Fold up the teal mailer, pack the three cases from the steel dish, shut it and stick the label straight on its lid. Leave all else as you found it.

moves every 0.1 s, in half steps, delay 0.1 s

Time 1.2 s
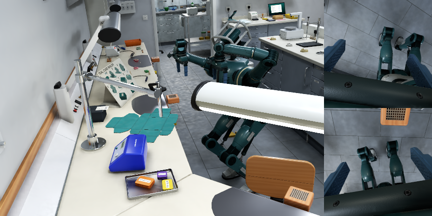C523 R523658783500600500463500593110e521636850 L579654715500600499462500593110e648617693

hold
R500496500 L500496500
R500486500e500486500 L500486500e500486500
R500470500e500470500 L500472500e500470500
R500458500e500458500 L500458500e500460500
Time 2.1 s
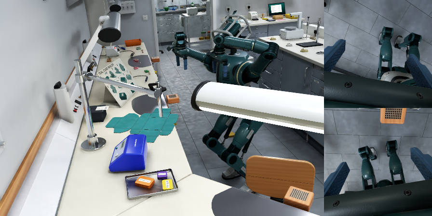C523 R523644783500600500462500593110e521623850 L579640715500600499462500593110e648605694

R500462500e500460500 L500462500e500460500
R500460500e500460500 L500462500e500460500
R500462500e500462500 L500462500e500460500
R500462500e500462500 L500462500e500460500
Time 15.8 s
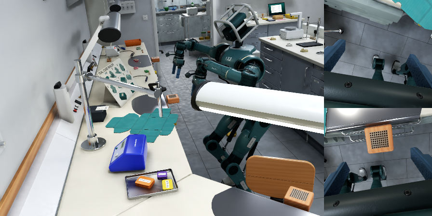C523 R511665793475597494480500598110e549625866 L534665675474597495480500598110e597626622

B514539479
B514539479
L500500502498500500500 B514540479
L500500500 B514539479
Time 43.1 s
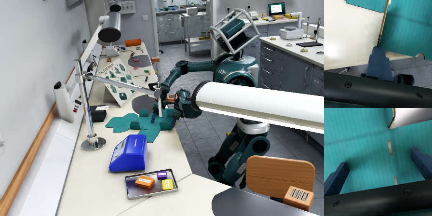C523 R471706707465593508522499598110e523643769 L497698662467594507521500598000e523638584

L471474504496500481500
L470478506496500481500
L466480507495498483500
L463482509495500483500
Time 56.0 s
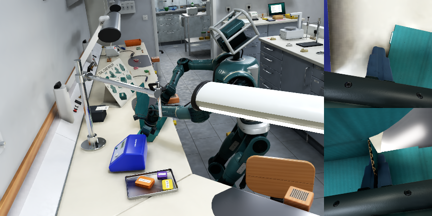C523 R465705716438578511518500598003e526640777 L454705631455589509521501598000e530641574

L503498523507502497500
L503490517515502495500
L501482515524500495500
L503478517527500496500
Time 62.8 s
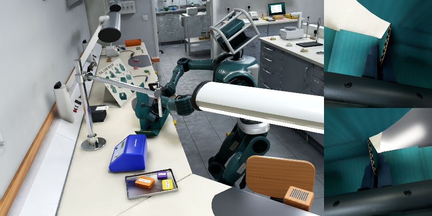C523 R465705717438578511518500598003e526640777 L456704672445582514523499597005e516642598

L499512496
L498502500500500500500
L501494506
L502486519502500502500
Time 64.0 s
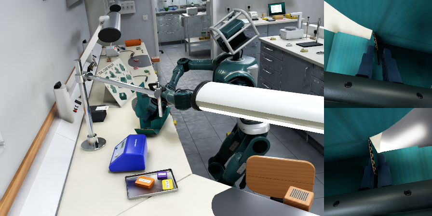C523 R465705717438578511519500598003e526640777 L459687675445583515523498597016e516633597

L501484435505500485500
L501492427506500481500
L502492433508500483500
L500496459504500489500e518492471
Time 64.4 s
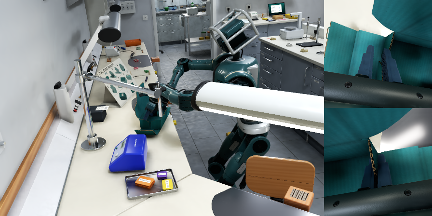C523 R465705717438578512519500598003e526640777 L460683661455587518522491597016e522633585

Le506494491
L498502500
hold
hold
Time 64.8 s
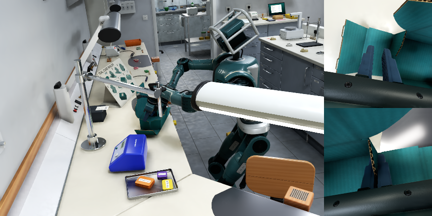C523 R465705717438578512518500598003e526640777 L460682658458589519522489597016e523632584

hold
L489504465500500500484
L480508428
L478512412
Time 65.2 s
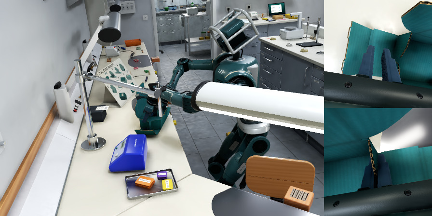C523 R465705717438578511518500598003e526640777 L458683650458589519522489597005e526633580

L478514418
L483526435502500500500e524506472
L489544457502500498500e516512481
L494554478504500499500
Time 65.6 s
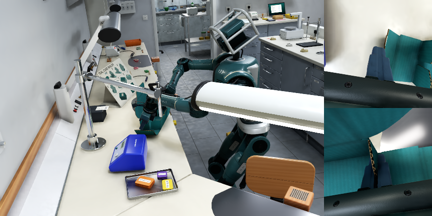C523 R465705717438578511518500598003e526640777 L454689636458588520522488597000e531635573

L499556496506500499500
L503538517511500498500
L507516534513500497500
L510502549513500497500
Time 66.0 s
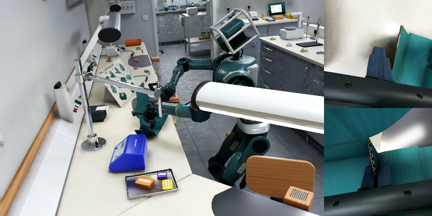C523 R465705717438578512518500598003e526640777 L455697639459587527522481596000e532640573

L513498556511500496500
L511502555509500498500
L509512545
L506524528e492504511
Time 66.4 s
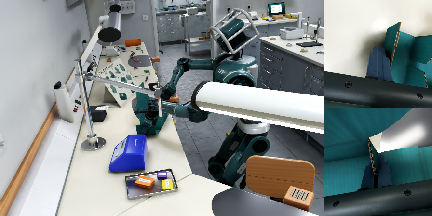C523 R465705717438578512518500598003e526640777 L457698649461586532522475594000e529641576

L503528515e494504507
L502510511
L502488509496502499500
L502474511491502502500
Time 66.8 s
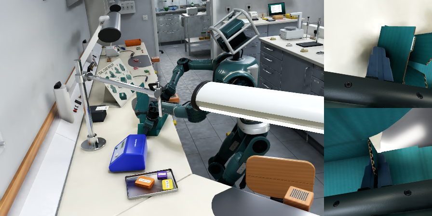C523 R465705717438578511518500598003e526640777 L458700651461586532521475594000e528642578

L501468515489500504500
L502466521483500505500
L503466525479500504500
L504464527476500505500
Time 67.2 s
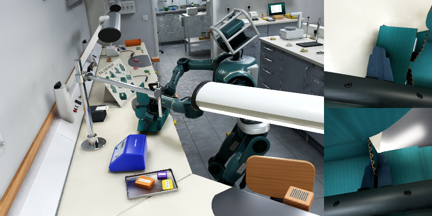C523 R465705717438578512519500598003e526640777 L459692655458589520522488597000e524636582

L504466527476502507500
L502478519485502505500
hold
hold
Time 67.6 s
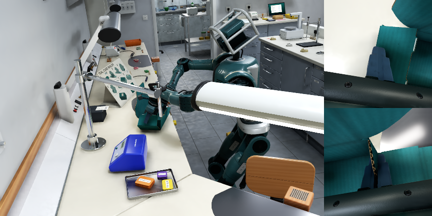C523 R465705717438578512519500598003e526640777 L460687659455589511523500597000e521633588

hold
hold
L496494507500500500540
L495486513500500500540
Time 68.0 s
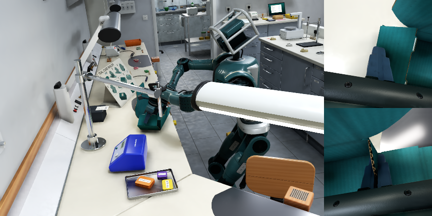C523 R465705717438578512519500598003e526640777 L460687659455589510523500597000e520632588

L497484516500500500540
L499488514500500500540
L501490515500500500536e496488509
L501492515
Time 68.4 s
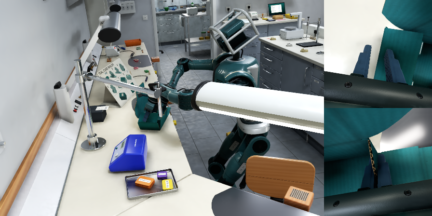C523 R465705717438578512519500598003e526640777 L460684662455589510523500597029e519631590

L502494521
L503498523
L503500517
L501500506
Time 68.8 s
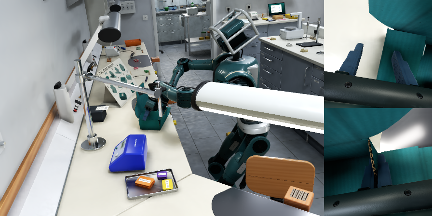C523 R465705717438578512519500598003e526640777 L461683666455589510523500597052e518630593

hold
hold
hold
hold
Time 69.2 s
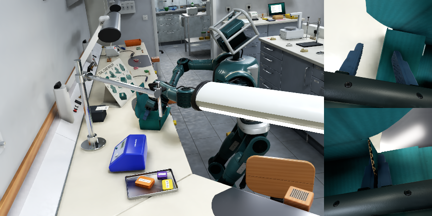C523 R465705717438578512519500598003e526640777 L461682666455589510523500597052e518630593

L504506519511500496500
L508510539524500495500
L506514542530498494500
L502518537532498494500
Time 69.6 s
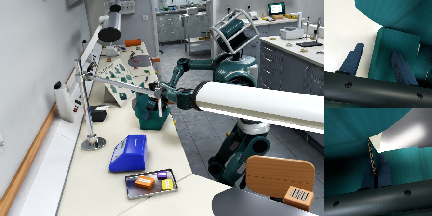C523 R465705717438578512519500598003e526640777 L462684672458588523522486596052e518633593

L500524531527500497500
L495530523518500502500
L490534516498498508500e493508515
L488538510481498514500
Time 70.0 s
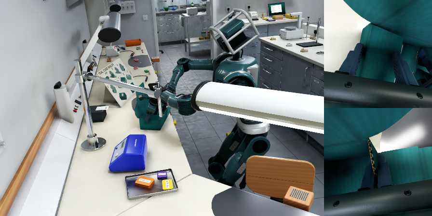C523 R465705717438578512519500598003e526640778 L461689677457584532522475594052e518638593

L486542509472500517500
L486540509472500515500
L491526506484500509500
L495512505
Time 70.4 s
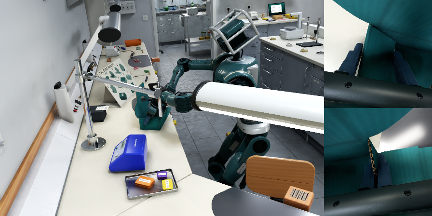C523 R465705717438578512519500598003e526640777 L459696678448584517522494597053e515638600

hold
hold
L496512497493500503490
L493518492491500506490
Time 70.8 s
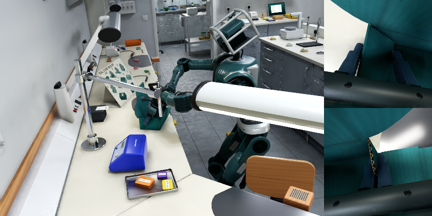C523 R465705717438578512519500598003e526640778 L458697678447583515522497597051e514639601

L492514488493500503490
L495512487498502500490
L493510484500500500490
L493506482500500500490
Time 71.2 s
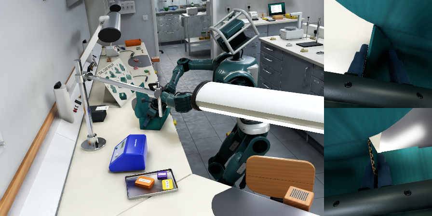C523 R465705717438578512519500598003e526640778 L457698676446583514523499597032e515639600

L493502482498498500490
L493504484498498500490
L494514489498498502490
L496526491498498502490
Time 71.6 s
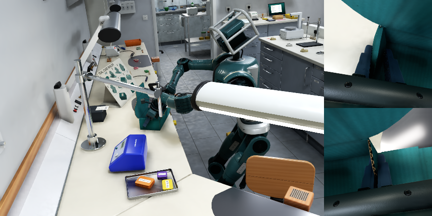C523 R465705717438578511518500598003e526640777 L457699674445583514523499597018e515640598

L497534493498498500491
L499542496496498499493
L500546500e498516510
L500548500e495512515
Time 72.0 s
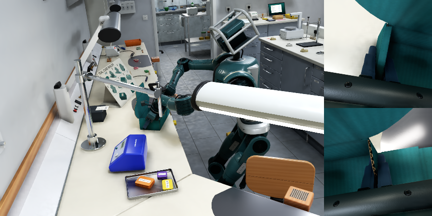C523 R465705717439578511518500598003e526640777 L456702673445582514523499597009e516641598

L502548500e498518510
L500542500496498499497e498518508
hold
L500540500
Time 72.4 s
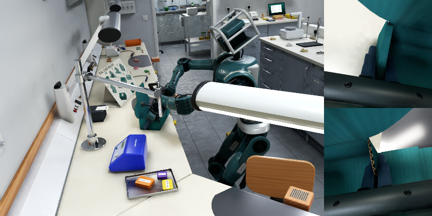C523 R466705717439578512518500598003e526640777 L457703673446583514524499597009e516641598

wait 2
R500506500500500502514 L500540500498498502506
R500496498
R503474486e495480493
R506450479
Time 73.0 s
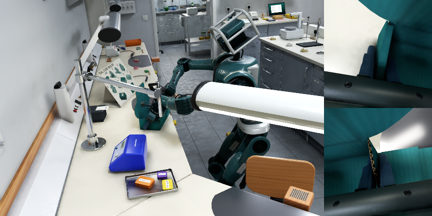C523 R466704716438578512518500598017e526638777 L457703673447584514524499597015e515641598

R513434486
R519430506500500498500
R525446538498502491500
R527466565497504485500e540472562
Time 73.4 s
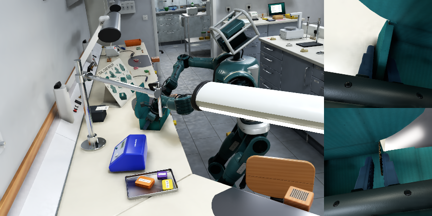C523 R469691715438578512518500598017e527633778 L457703673448584514524498597015e515641599

R528484583496504481500e551480570
R528496590496504479500e556488567 L498534502
R528510590496504481500 L497524504
R523522585497504485500 L497514505
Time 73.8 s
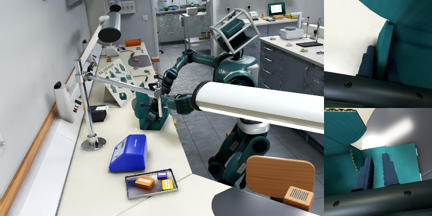C523 R477686733450586511521500598017e540629796 L457703673448584514524499597015e515641599

R519536577498502489500 L497512505
R516548569 L497512504
R513554564
R511550557e541514529
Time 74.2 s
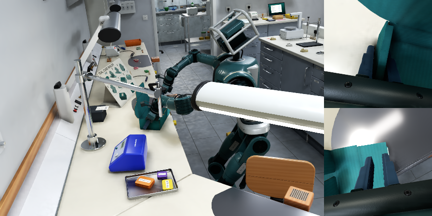C523 R482694750456589510522501597017e551634805 L457703673447584514524499597015e515641599

R507532536
R501512513
hold
hold
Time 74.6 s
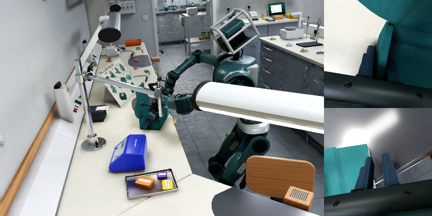C523 R483699756456589510522500597017e555634807 L457703673447583514523499597015e515641599

R509520498500504500484 L500514500499498504493
R515540495500506500500
R513542495
R507534495500502500500
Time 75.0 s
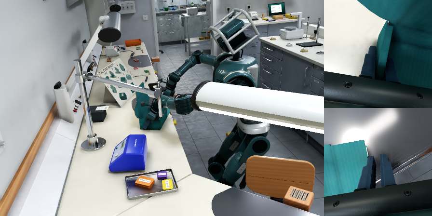C523 R485704755456589511525500597001e554637807 L457703674447583514523499597009e515641599

R500520488
R496508481
R493508474
R492504472
